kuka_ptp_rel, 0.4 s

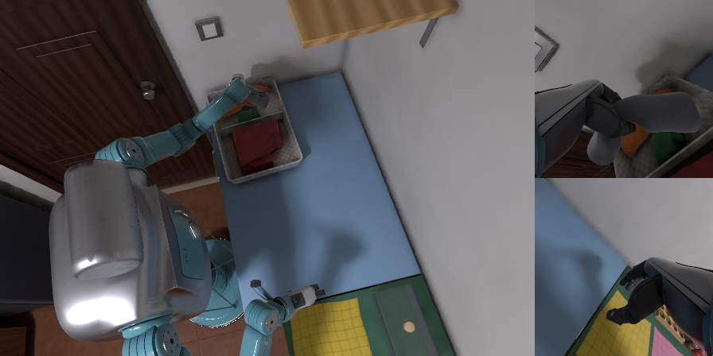R joints 20 53 -32 139 21 -83 55, 407 -238 993, 11 1 -99, 99 0 11, 54, tips 15 12 125, 21 81 126, 4 81 125. L joints 25 30 8 96 -17 -104 62, 444 554 983, 1 12 -99, -10 -99 -12, 16, tips 14 -30 125, 21 -61 126, 4 -61 125. Torso joints 383. Base. Camera 363 -256 2044, 5 37 -93, 95 -32 -7

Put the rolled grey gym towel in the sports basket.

R: GRIP(53.9)
L: PTP_REL {A1 1.09, A2 0.32, A3 1.18, A4 -6.25, A5 -0.81, A6 3.50, A7 2.13}
L: GRIP(0.7)
